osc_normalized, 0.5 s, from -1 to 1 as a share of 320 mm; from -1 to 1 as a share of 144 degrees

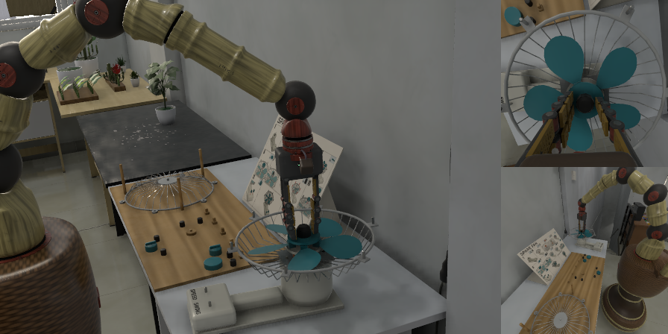R 651 -248 917, 0 1 -100, 99 -16 0, 39. Base. Camera 207 -1337 1476, 28 90 -33, 94 -32 -8

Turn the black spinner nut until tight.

[0.000, -0.002, 0.000, 0.000, 0.001, 0.088, 1.00, 0.000, 0.000, 0.000]
